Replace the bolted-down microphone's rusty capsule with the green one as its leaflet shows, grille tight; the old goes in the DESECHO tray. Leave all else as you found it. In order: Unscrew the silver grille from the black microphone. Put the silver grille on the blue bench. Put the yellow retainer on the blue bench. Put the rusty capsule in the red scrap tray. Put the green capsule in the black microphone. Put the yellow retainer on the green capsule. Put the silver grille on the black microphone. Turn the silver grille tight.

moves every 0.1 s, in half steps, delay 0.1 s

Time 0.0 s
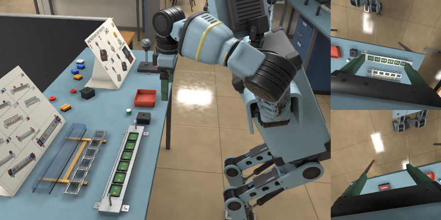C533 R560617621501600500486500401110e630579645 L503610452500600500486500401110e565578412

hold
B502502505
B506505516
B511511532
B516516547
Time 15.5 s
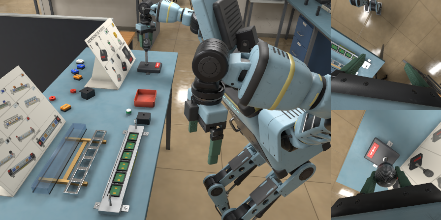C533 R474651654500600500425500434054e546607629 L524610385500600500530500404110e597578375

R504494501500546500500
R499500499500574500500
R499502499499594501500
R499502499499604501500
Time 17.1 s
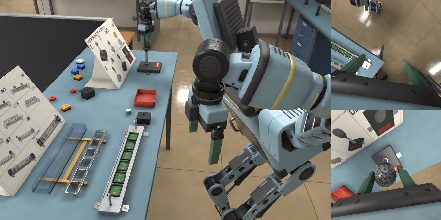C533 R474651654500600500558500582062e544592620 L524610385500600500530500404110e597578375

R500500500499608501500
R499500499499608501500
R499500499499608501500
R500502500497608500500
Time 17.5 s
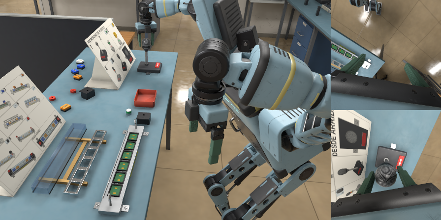C533 R474651654500600500599500515062e541587616 L524610385500600500530500404110e597578375

R500502500497608500500
R497500500499608501500
R499500499499608501500
R500500500499608501500
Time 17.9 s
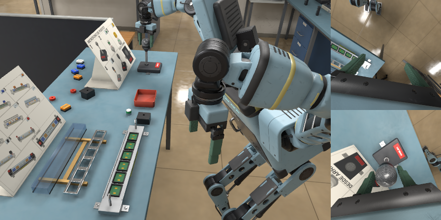C533 R474651654500600500579500439062e537583611 L524610385500600500530500404110e597578375

R500500500499608501500
R500502500499604501500
R500502500499586501500
R499500499499564499475
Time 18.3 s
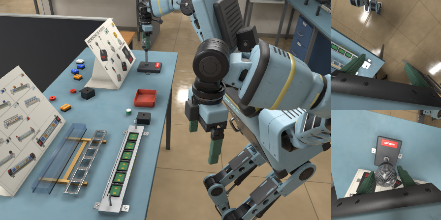C533 R474651654500600500517500401062e533580605 L524610385500600500530500404110e597578375

R499500499499538499500
R500500500500512500460
R501500499500470500490
R501500499500430500490
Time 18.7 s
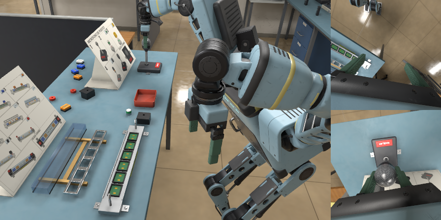C533 R474651654500600500509500400051e532581604 L524610385500600500530500404110e597578375

R503498500501404499490
R501498501501394499500
R501498501503390500500
R501498501503390500500
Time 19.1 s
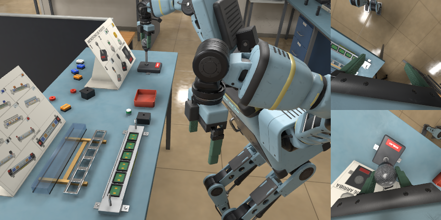C533 R474651654500600499575499433051e536583610 L524610385500600500530500405110e597578375

R503496503503390500500
R501496504503390500500
R501496504503388500500
R501496504503390500500
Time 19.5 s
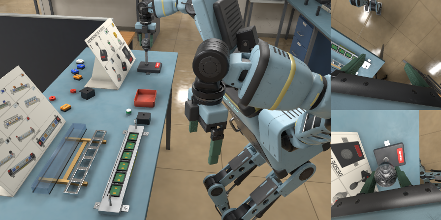C533 R474651654500600499600500510051e541587616 L524610385500600500530500405110e597578375

R500496506503390500500
R500496506503390500500
R500494506503390500500
R499494504503390500500
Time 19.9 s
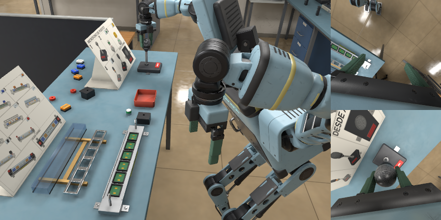C533 R475651654501600499561500579051e544592620 L524610385500600500530500404110e597578375

R499494504504390501500
R499494504504390501500
R499494504503390500500
R500494503503390500500
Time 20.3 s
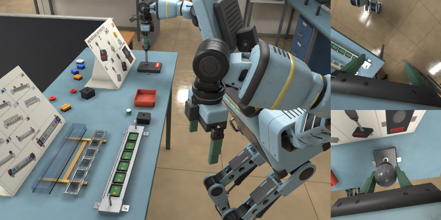C533 R474651654501600499484501599051e545596624 L524610385500600500530500404110e597578375

R500494503503390500500
R500494503503392500500
R501494501503390500500
R501494501501390501500
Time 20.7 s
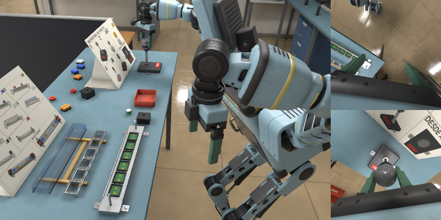C533 R474651654501600499417501556051e546601627 L524610385500600500530500405110e597578375

R501494501501388501500
R503494500503390503500
R503492500503390503500
R503492500503394500500
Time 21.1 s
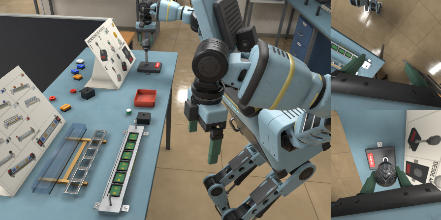C533 R474651654500600500403500477051e546605629 L524610385500600500530500405110e597578375

R506492500503412500500
R506494500500436500500
R506494500500466500500
R507494501500488500500
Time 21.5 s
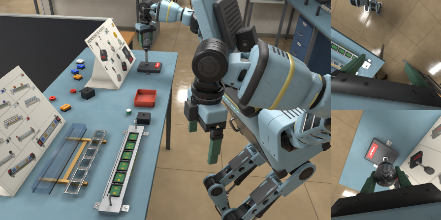C533 R473650654500600500425500434051e546607629 L524610385500600500530500405110e597578375

hold
hold
R507494501500508500512
R507494501500518500500
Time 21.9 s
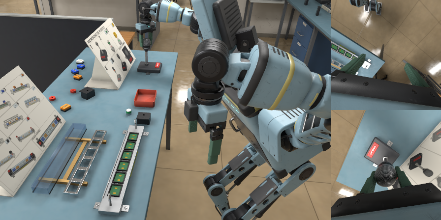C533 R474650654500600500425500434053e546607629 L524610385500600500530500405110e597578375

R506494500500546500500
R500500497497574500500
R499502499497594500500
R497502500499604501500
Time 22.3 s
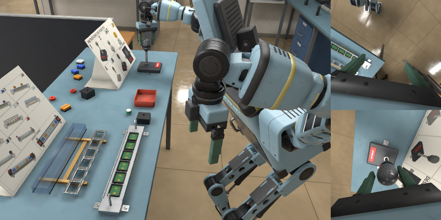C533 R474650654500600500403500478063e547604629 L524610385500600500530500404110e597578375

R500500500499606501500
R500500500499608501500
R500502500497610500500
R500502500497610500500
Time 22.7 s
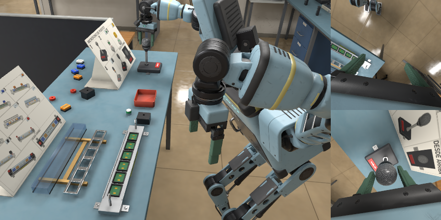C533 R474650654500600500416500554063e546601627 L524610385500600500530500404110e597578375

R499500499499608501500
R499498499499608501500
R500500500499608501500
R500500500499610501500
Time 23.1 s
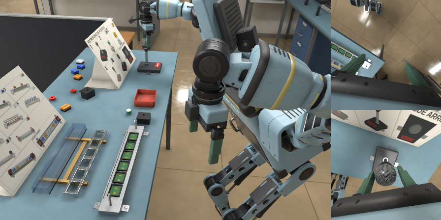C533 R474650654500600500481500598063e546596624 L524610385500600500530500404110e597578375

R499502499499610501500
R499500499499608501500
R500500500497608500500
R500500500497608500500
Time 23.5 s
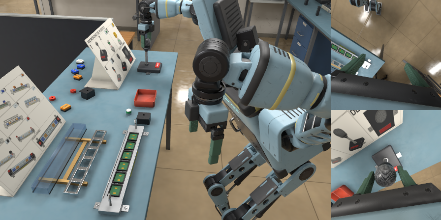C533 R474650654500600500558500582063e544592621 L524610385500600500530500404110e597578375

R500500500499608501500
R499500499499610501500e492484483
R499500499499610501500
R500502500500608500500
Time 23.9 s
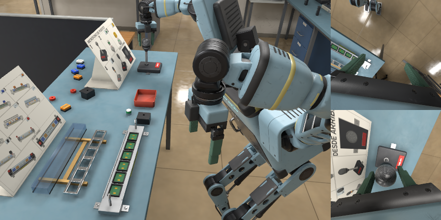C533 R474650654500600500599500514063e542588617 L524610385500600500530500405110e597578375

R500500500500608500500
R500502500497608500500
R499502499497608503500
R497500500499608501500
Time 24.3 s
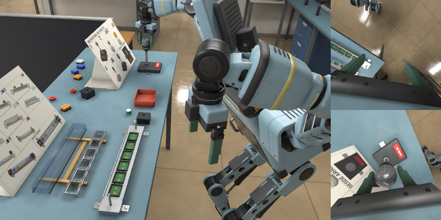C533 R474650654500600500579500439063e538584611 L524610385500600500530500404110e597578375

R500500500499608501500
R500500500499604501500
R500500500499586501500
R499500499497562500475
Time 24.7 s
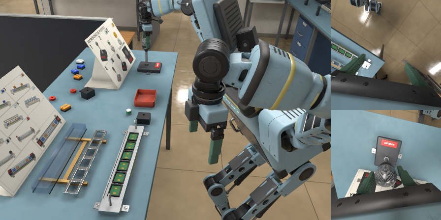C533 R474650654500600500517500401063e533581606 L524610385500600500530500404110e597578375

R500502500499538499500
R500500500500512500460
R501500499500472500460
R501500499501434499490
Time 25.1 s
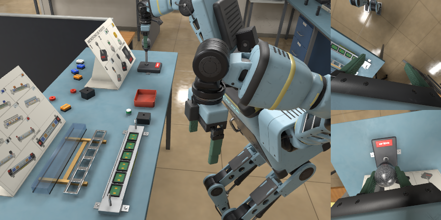C533 R474650654500600500508500400050e532581605 L524610385500600500530500404110e597578375

R500498500501410499490
R501498501501398499490
R501498501503394500500
R501498501503396500500
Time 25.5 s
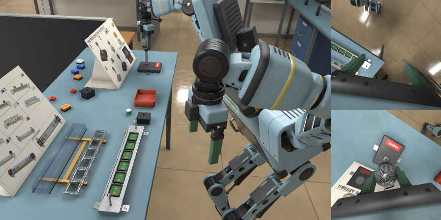C533 R474650654500600500571499430050e537583610 L524610385500600500530500405110e597578375

R501496501503396500500
R500496503503396500500
R500496503501396501500
R501496504503396500500
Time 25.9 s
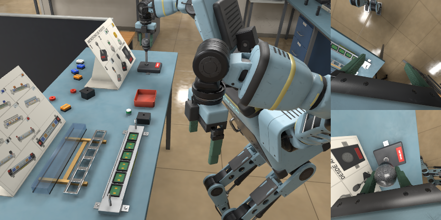C533 R474650654500600500600500500050e541587616 L524610385500600500530500404110e597578375

R501496504503396500500
R501496504503396500500
R500494506503396500500
R499494504503396500500
